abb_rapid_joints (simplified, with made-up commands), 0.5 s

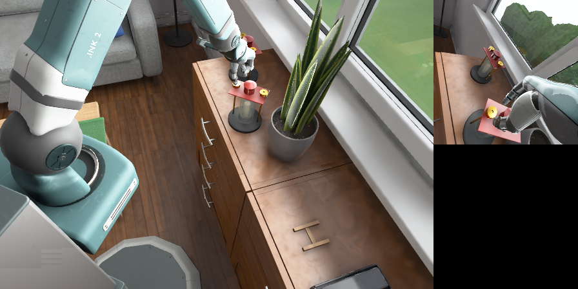R joints 20 36 111 -4 0, 619 -176 191, -1 0 -100, 94 -34 -1, 19, tips 15 23 124, 15 71 125, 6 43 74. Torso joints 763. Base. Camera -91 -354 810, 56 19 -80, 37 -93 3
MoveAbsJ [19.5,35.8,110.6,-3.8,0.1], v10, fine, tool0;
g_MoveTo 19.5;
Set_thumb [14.8,22.6,124.2];
Set_index [15.1,70.8,125.2];
Set_middle [6.1,43.4,74.2];
Set_torso [762.6];
Set_base [0.0,0.0,0.0];

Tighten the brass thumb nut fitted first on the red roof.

MoveAbsJ [23.3,36.3,106.8,0.0,-0.4], v80, fine, tool0;
g_MoveTo 19.4;
Set_thumb [15.4,22.5,124.0];
Set_index [15.3,70.4,124.9];
Set_middle [6.0,43.5,74.8];
Set_base [0.1,0.0,0.0];
